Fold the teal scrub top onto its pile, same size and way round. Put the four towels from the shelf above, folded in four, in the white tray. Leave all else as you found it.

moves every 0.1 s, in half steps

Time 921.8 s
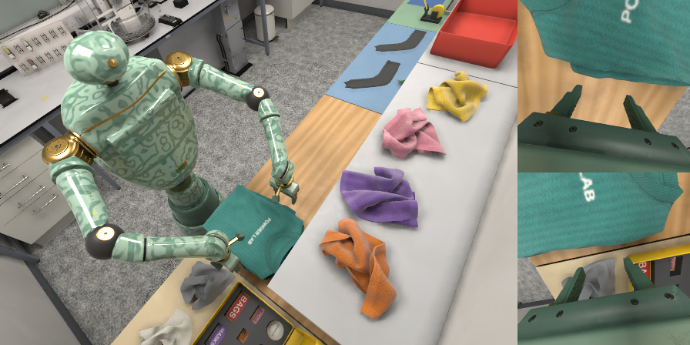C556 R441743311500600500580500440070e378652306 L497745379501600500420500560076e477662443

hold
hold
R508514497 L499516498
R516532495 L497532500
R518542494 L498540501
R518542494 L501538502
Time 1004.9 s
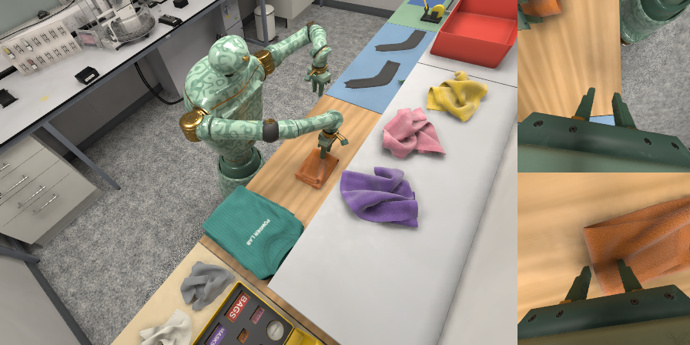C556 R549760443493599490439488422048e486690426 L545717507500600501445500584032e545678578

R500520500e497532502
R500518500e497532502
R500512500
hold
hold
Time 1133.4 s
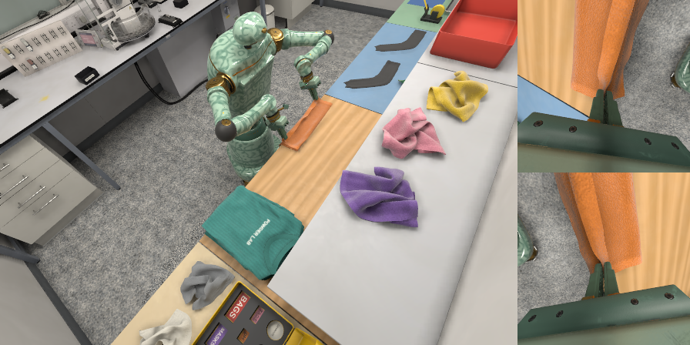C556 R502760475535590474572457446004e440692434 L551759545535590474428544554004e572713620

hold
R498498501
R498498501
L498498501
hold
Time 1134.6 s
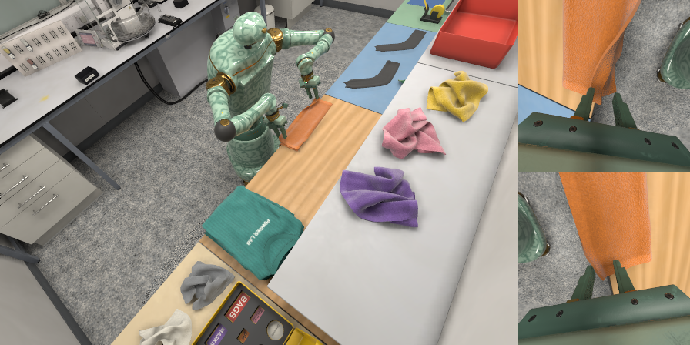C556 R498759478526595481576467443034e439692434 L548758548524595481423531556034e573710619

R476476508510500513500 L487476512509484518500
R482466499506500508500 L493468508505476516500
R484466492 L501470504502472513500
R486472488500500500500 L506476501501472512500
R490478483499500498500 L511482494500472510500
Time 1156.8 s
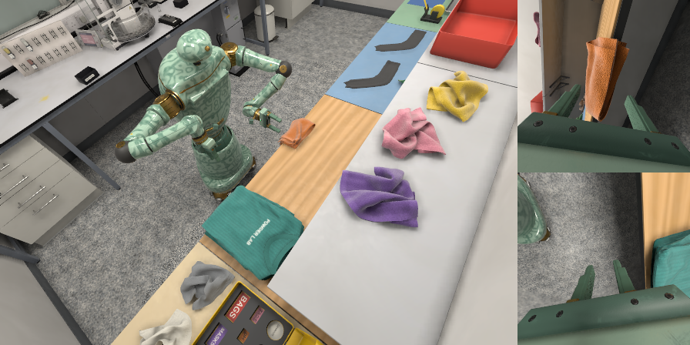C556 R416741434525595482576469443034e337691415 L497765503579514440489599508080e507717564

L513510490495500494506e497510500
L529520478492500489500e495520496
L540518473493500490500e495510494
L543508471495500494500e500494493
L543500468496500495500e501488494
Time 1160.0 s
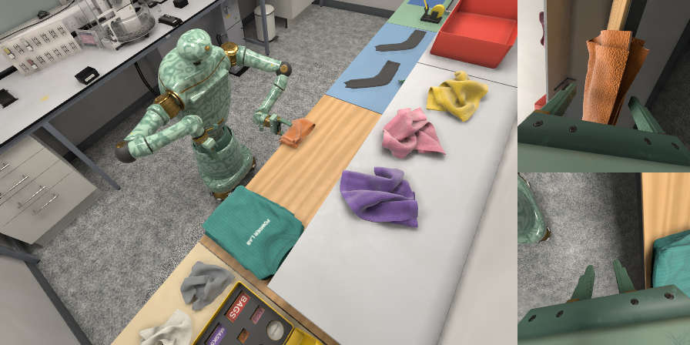C556 R416741434525595481576469443034e337691415 L513766492580503440497600502094e507721568

L508496494e501500504
L501484502e504500512
L498470501
L498476501
L498488501
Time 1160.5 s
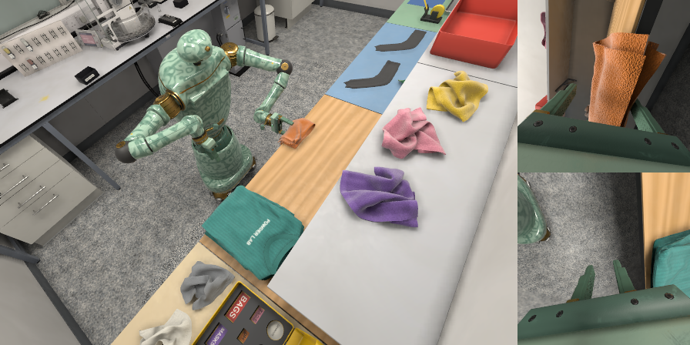C556 R416741434525595482576469443034e337691415 L514762491580504440497600502094e508720570

L490494507
L482492513
L479484516
L482478513
L487474510
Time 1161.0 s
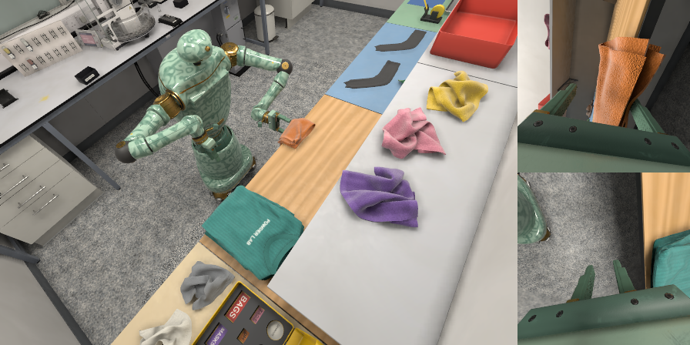C556 R416741434525595482576469443034e337691415 L510759494580504440497600502094e508720573

L492474506
L502476499
L510482493e504480495
L509490496
L503496498
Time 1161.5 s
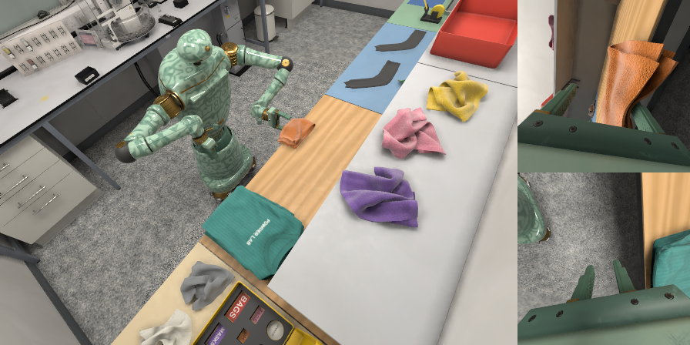C556 R416741434525595482576469443034e337691415 L510754493580504440497600502094e509717573

hold
hold
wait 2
L500512500500500500460
L500526500500500500460
L500532500500500500460
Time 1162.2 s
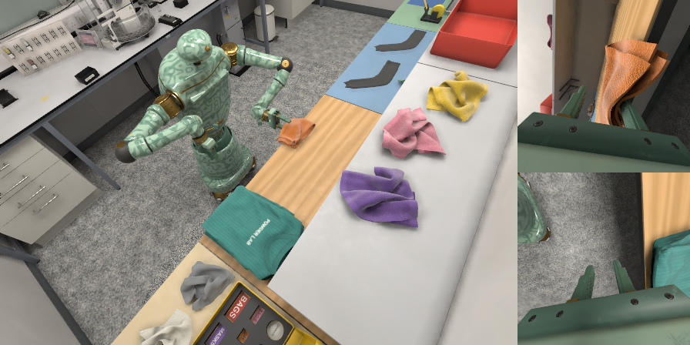C556 R416741434525595482576469443034e337691415 L510757493580504440497600502054e508719573

L500532500500500500460
L498528501500500500466
L500522503
L498512501e498502494
L500504500
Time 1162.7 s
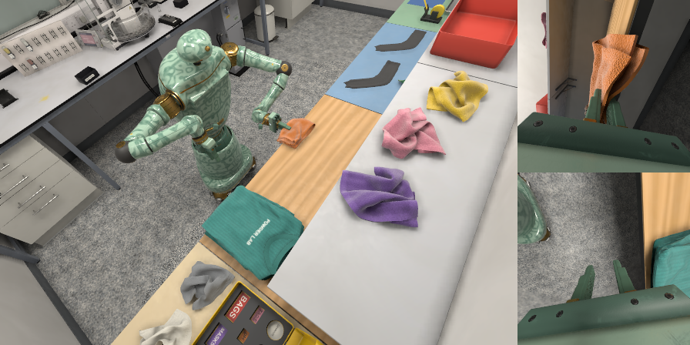C556 R416741434525595482576469443034e337691415 L511763493580504440497600502011e507723572

hold
hold
hold
hold
R502482509 L506470495507500510500
R505466516501500502500 L511442492516500521500
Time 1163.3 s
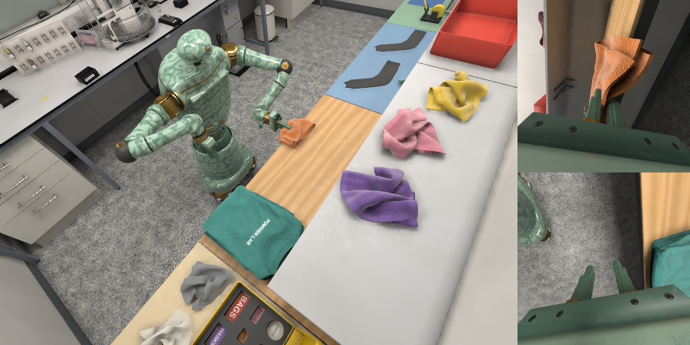C556 R417739436525595482576469443034e337690415 L511759492580509440492600506010e508720572

R507458520 L508426491519500526500e520410513
R509460518501500502500 L500428493519500526500e513412508
R508462517501500502500 L492428493518500524500e507424510
R506462518 L488426494517500522500e503428508
R506462518501500502500 L485426494517500522500e499426506
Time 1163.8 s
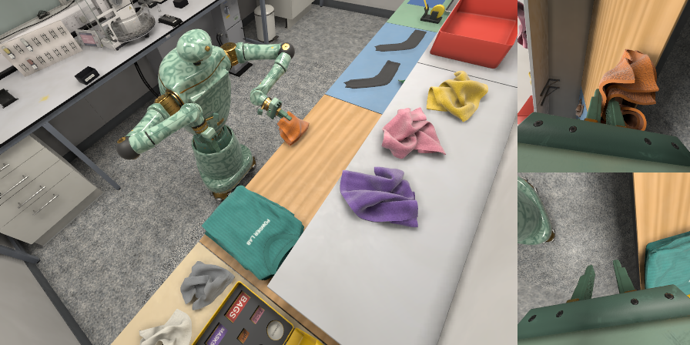C556 R419729440524596483576471443034e343684414 L510740490574536444471593521009e511698575

R506462518 L482426493517500520500e496428501
R506462518501500502500 L475428496515500516500e491436494
R508464517 L464434499510500513500e488438491
R508464517501500502500 L457434499507500510500
R505466516501500502500 L453434500506500508500
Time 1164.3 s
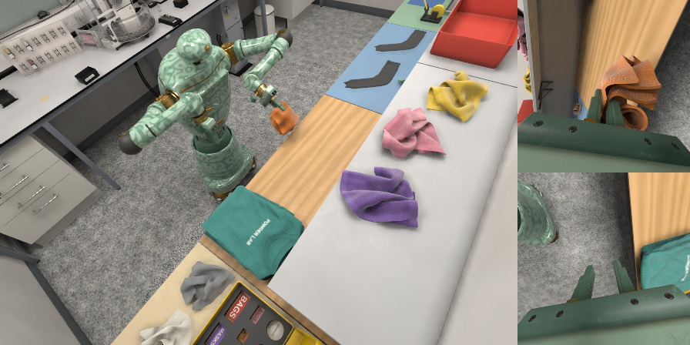C556 R421719445522596484577472442034e348678415 L501722490569550448460587530009e509681573

R505466516 L454436499506500508500
R508466517501500502500 L456436501506498508500
R508464517 L456434501506498508500
R506468515 L456438501506500508500
R503478510 L473460500
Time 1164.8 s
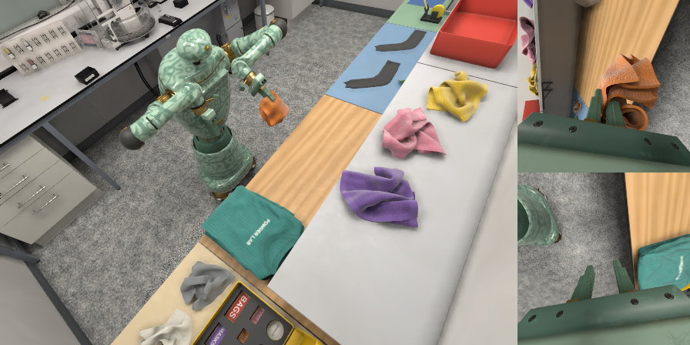C556 R423711449521596484577473442034e353672416 L490706490566557450455582534009e502665570

R501492504 L490486500
hold
hold
hold
hold
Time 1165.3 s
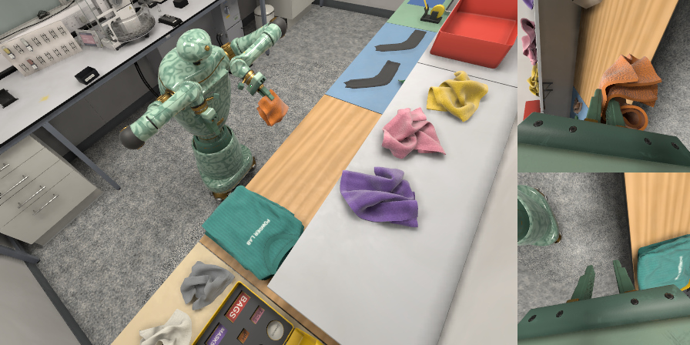C556 R423710449521596484577473442034e354671416 L489705490566557450455582534009e502663570

hold
L498500501501500502500
hold
hold
hold
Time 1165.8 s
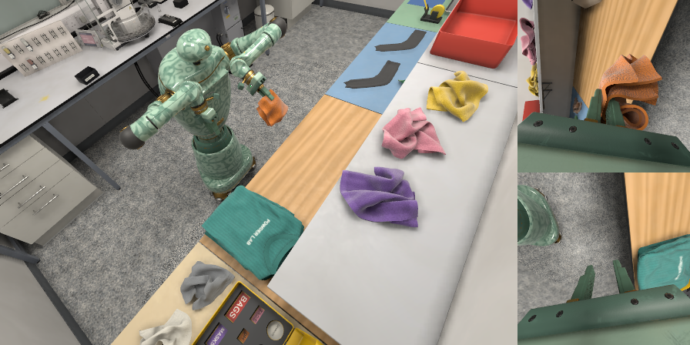C556 R423710449521596484577473442034e354671416 L489705490565557451454582534009e502663570

hold
hold
hold
hold
hold
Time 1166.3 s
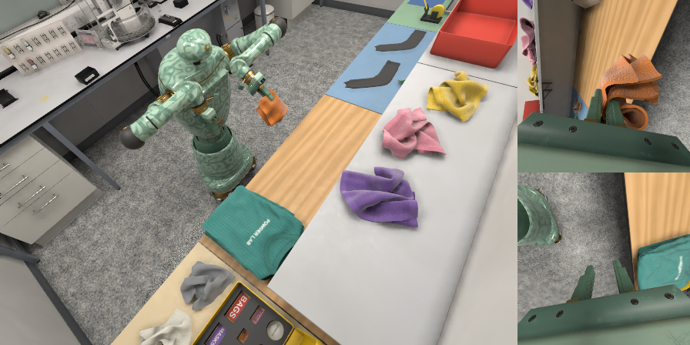C556 R423710449521596484577473442034e354671416 L489705490565557451454582534009e502663570

hold
hold
hold
hold
hold
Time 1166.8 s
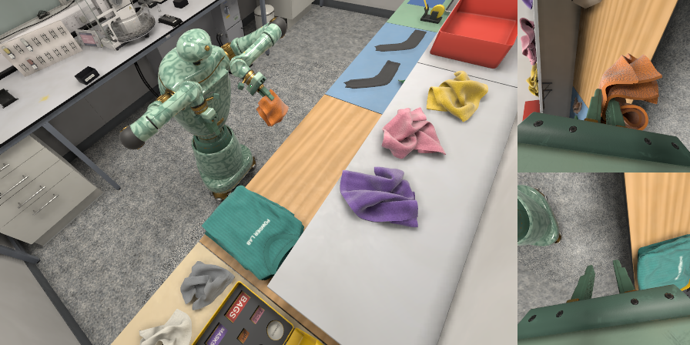C556 R423710449521596484577473442034e354671416 L489705490565557451454582534009e502663570

hold
hold
hold
hold
hold
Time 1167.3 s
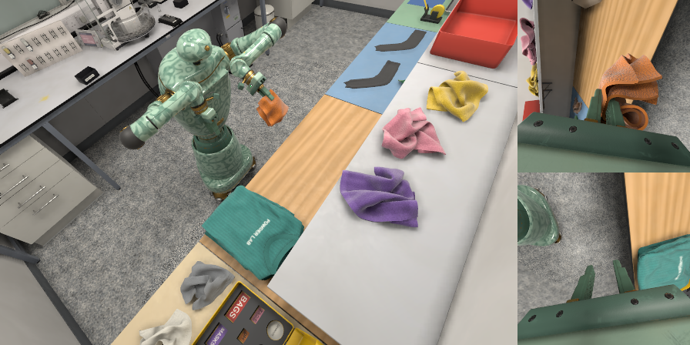C556 R423710449521596484577473442034e354671416 L489705490565557451454582534009e502663570

hold
B502500500
B506500500
B511500501
B516500501
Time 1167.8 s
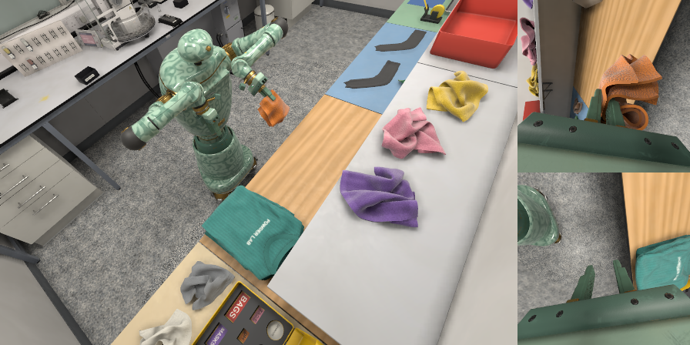C556 R424710448521596484577473442034e356671415 L491705488566557451454582534009e503663568

B519500501
B521501501
B521501501
B519500501
B515500501
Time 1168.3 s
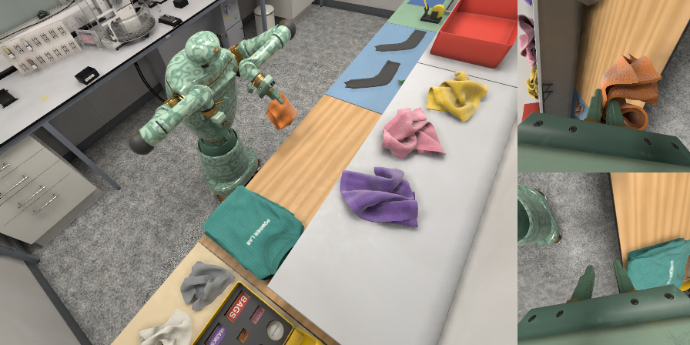C556 R434710442521596484577474442034e365671408 L500706483566557451454582534009e512663563

B511500501
hold
hold
hold
hold
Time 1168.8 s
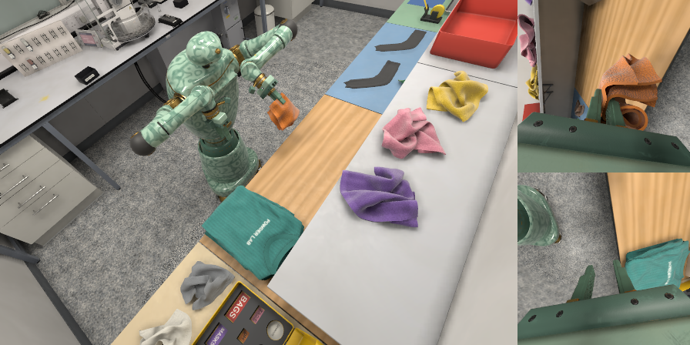C556 R436710440521596484577473443034e367671407 L502705481566557451454582534009e514663561

hold
hold
hold
hold
hold
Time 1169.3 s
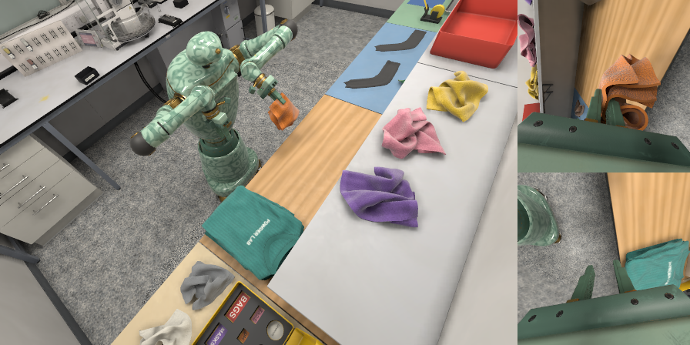C556 R436710440521596484577473443034e367671407 L502705481566557451454582534009e514663561

hold
hold
hold
hold
L506506498498492511500
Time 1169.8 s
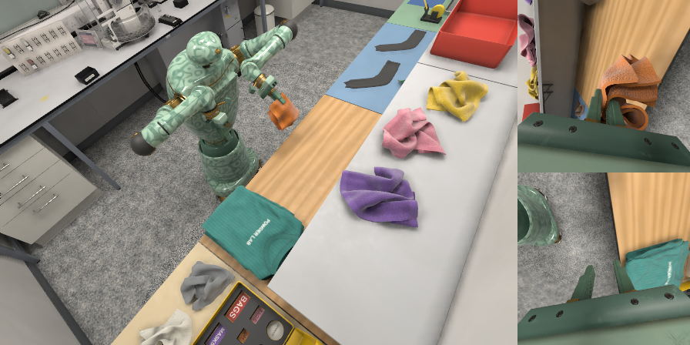C556 R436710440521596484577473443034e367671407 L502706481566558451453582534009e514663561

L512512496500482523500
L515514496499478528500
L515512496498478527500
L515512496498480527500
L512514496498480527500
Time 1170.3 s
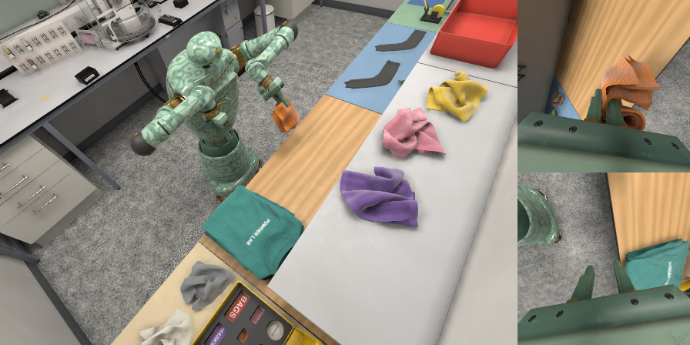C556 R436710440521596484577473443034e367671407 L506709480558572462430568521009e514665561

L512514496498478527500
L514514495498478527500
L514512495498478527500
L512512496496478528500
L511512494496478528500
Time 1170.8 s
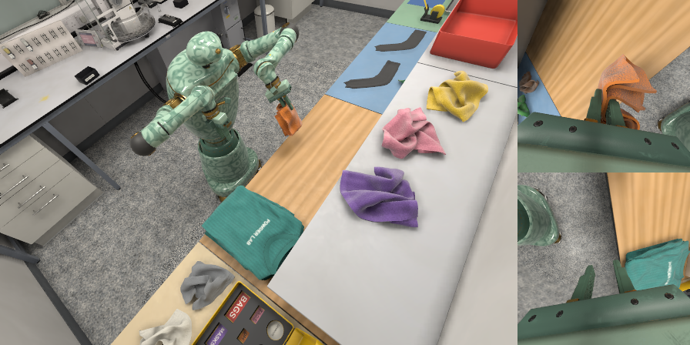C556 R436710440521596484577473443034e367671407 L510713478546584470413549504009e515667560

L514512495496478525500
L514512495496478525500
L512512496498478527500
L510512497498476524500
L509514498500474520500
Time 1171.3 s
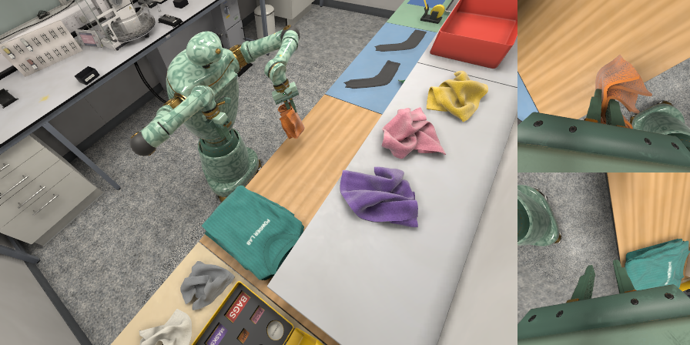C556 R436710440521596484577473443034e367671407 L513716477531592477405528484009e516670559

L509514498502472519500
L510512500500472520500
L510512500499472518500
L510512500500470517500
L509512498502470519500
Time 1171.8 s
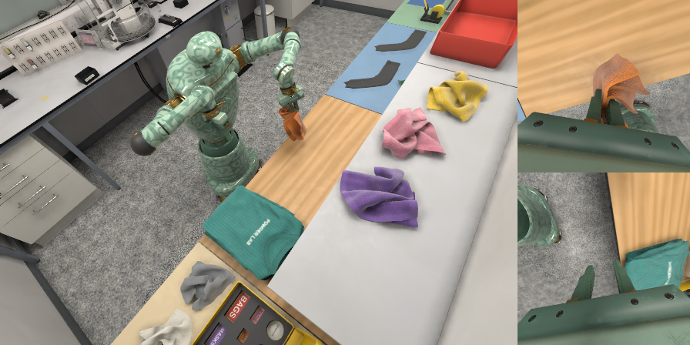C556 R436710440521596484577473443034e367671407 L516720476521596484408514463009e516670557

L509512498500472520500
L510512500500472520500
L510512500500472520500
L509512498502472519500
L508512497500470517500
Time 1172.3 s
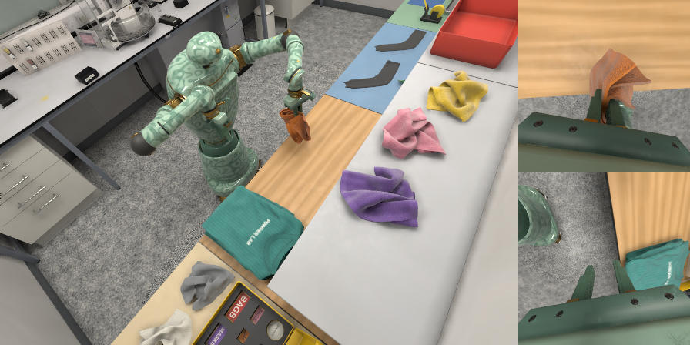C556 R436710440521596484577473443034e367671407 L519724475506599489421498439009e516672554

L509512498500470517500
L509512498500472520500
L509510498500472520500
L508510497500472517500
L504506499500482510500
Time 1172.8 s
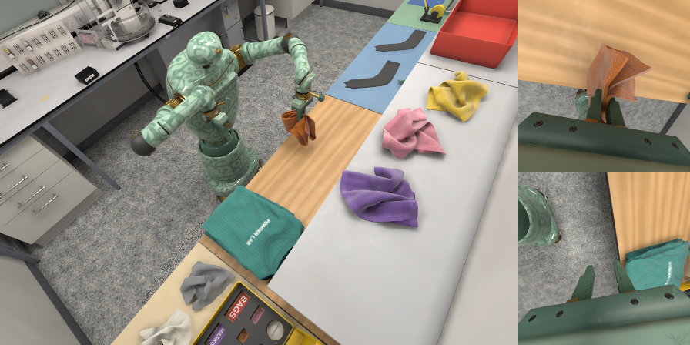C556 R436710440521596484577473443034e367671407 L522727475492599489440487421009e516675552

hold
L500498500
hold
hold
L498498501
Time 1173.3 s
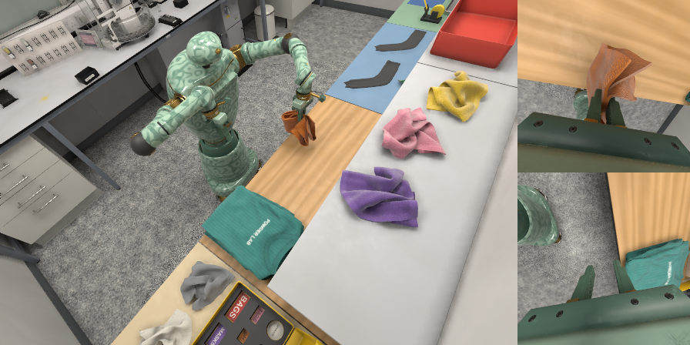C556 R436710440521596484577474443034e367671407 L522727474492599489441486421009e516675552

hold
hold
hold
hold
hold
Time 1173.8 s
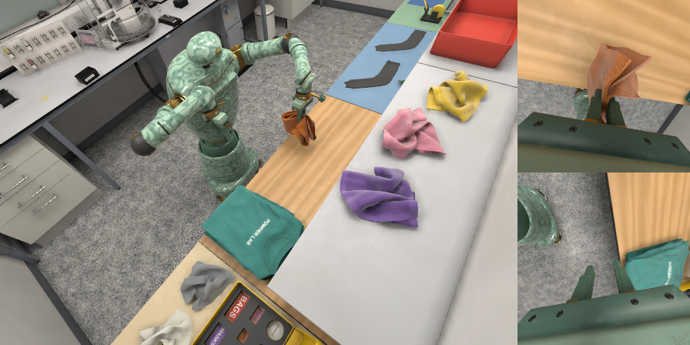C556 R436710440521596484577474443034e367671407 L522727475492599489441486421009e516675552

hold
hold
hold
hold
hold
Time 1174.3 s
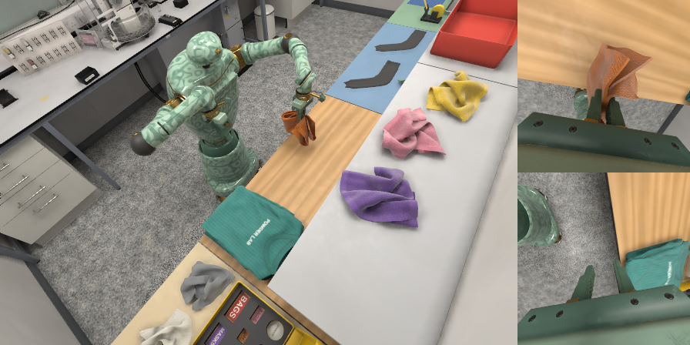C556 R436710440521596484577473443034e367671407 L522727475492599489441486421009e516675552

hold
hold
hold
hold
hold
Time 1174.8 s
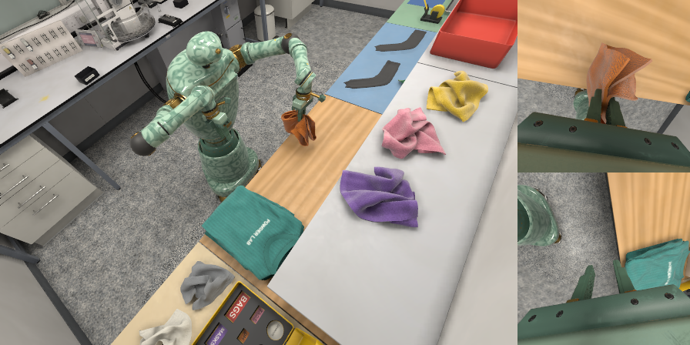C556 R436710440521596484577473443034e367671407 L522727475492599489441486421009e516675552

hold
hold
hold
hold
hold
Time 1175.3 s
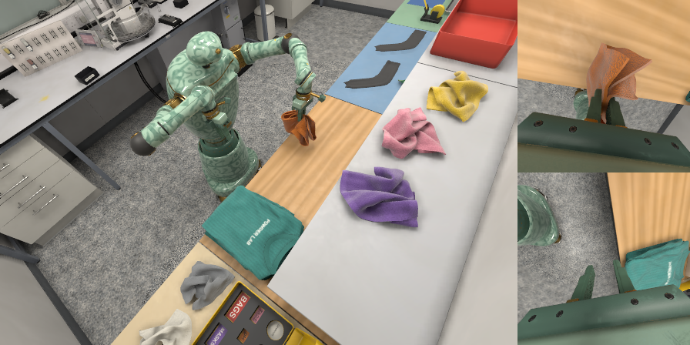C556 R436710440521596484577474443034e367671407 L522727475492599489441486421009e516675552

hold
hold
hold
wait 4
L501520502492498506500
L502544503484498512500
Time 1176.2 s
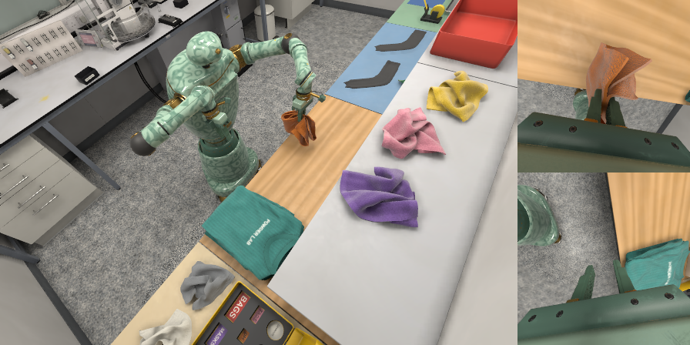C556 R436710440522596484577473443034e367671407 L522728474491599487441484421009e517677553

L505552506479500516500
L506546508479500516500
L508540514478500517500
L513536520476500518500
L518534524476500518500
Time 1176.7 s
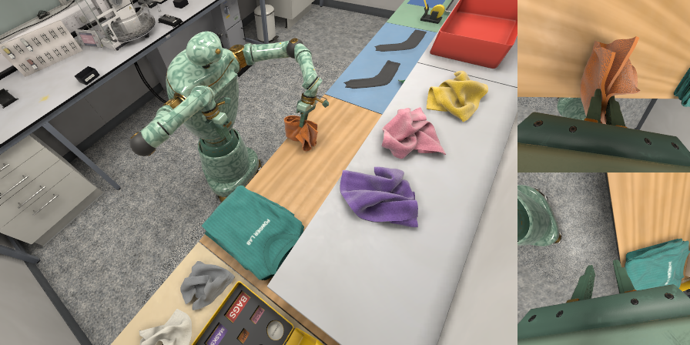C556 R436710440522596484577473443034e367671407 L524740477479593471444464425009e523690565

L516534525476500518500
L516532525476500518500
L518530527476500518500
L519528528476500518500
L519526528478500517500
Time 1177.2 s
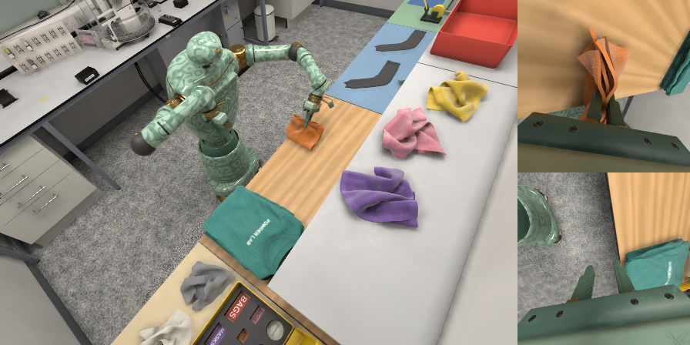C556 R436710440521596484577473443034e367672407 L529749484463579451452439437009e524703579

L512516519486500511500
hold
hold
hold
hold
hold
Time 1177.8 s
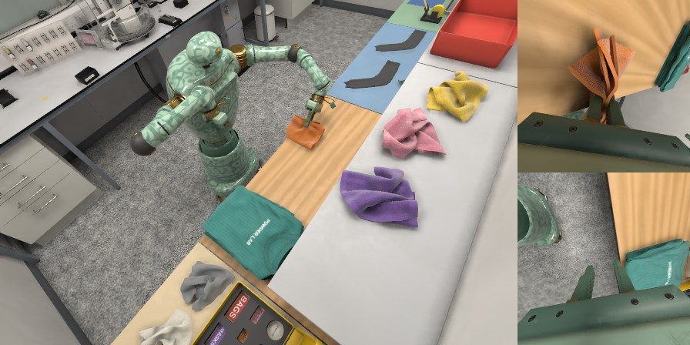C556 R436710440521596484577473443034e367671407 L531751486460574446455433441009e524707582

hold
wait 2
L502512509492500506500
L503526518484500512500
L505532524480500517500
L504528522481500514500
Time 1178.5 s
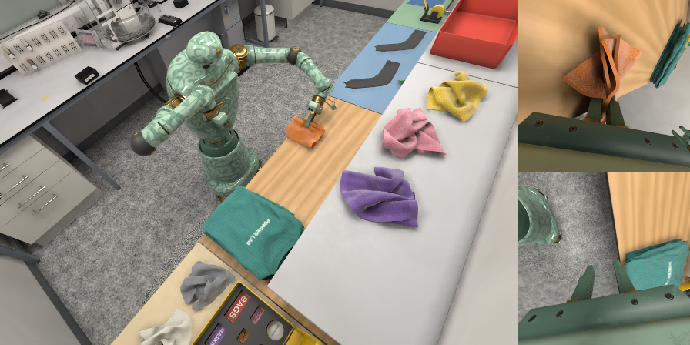C556 R436710440521596484577474443034e367671407 L532756489455567440460425447009e522712586

L502516513487500510500
L499504506
L498500501
hold
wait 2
L498498501500500500516
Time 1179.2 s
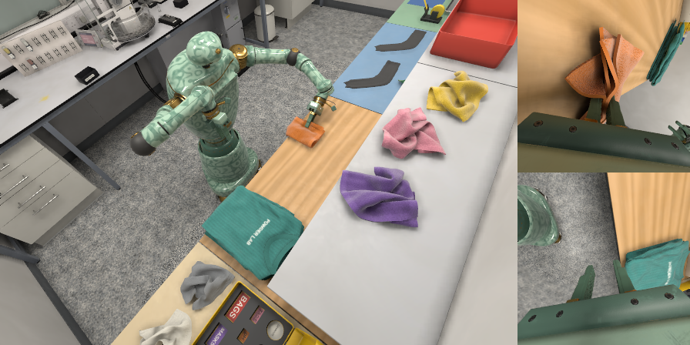C556 R436710440521596484577473443034e367671407 L532758491453561437463421451009e522715588

hold
hold
hold
hold
hold
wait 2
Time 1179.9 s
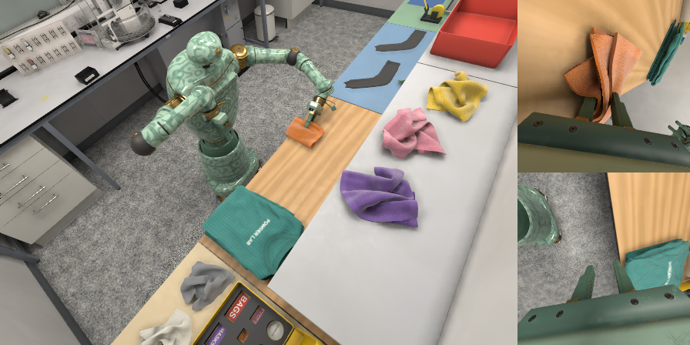C556 R436710440521596484577473443034e367671407 L532758491453561437463421451025e522715588

L514488519502500499500
L529476538503500498500
L537470550505500496500
L533474548504500495500
L517476537502504486500
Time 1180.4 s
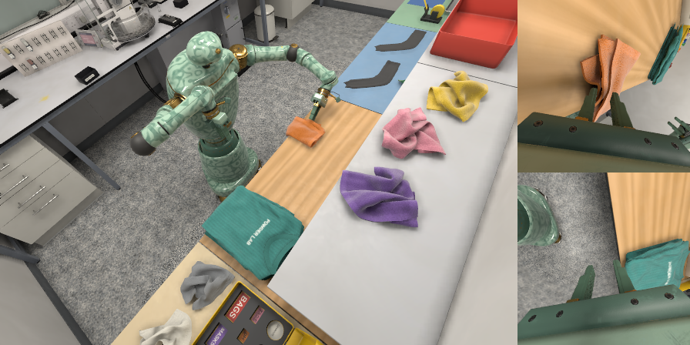C556 R436710440521596484577473443034e367671407 L539753500454564438461423449025e522712592

L502478526501510474500
L493480520501512467500
L492480519501512467500
L492480519501512467500
L494478519501512467500
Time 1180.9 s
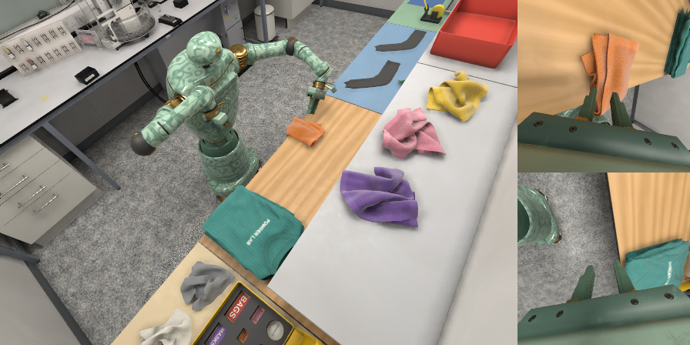C556 R436710440521596484577474443034e367671407 L538748506470576443435440454025e520707600

L494478519501512467500
L493480518502510469500
L494488512500506480500
L498494504
L500500500500502500500
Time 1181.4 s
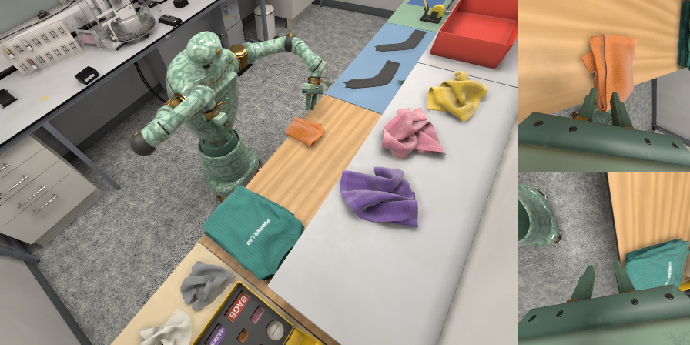C556 R436710440521596484577473443034e367671407 L537744509481581445423453458025e518704606

hold
L497498500
B499500500
B490500500
B476500500
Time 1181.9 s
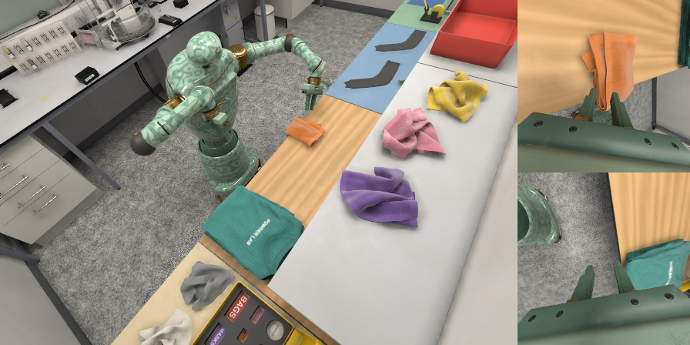C556 R435711440521597485578474443034e366671408 L536745510480581445423452458025e517704606

B463499500
B460499500
B468500500
B484500500
hold
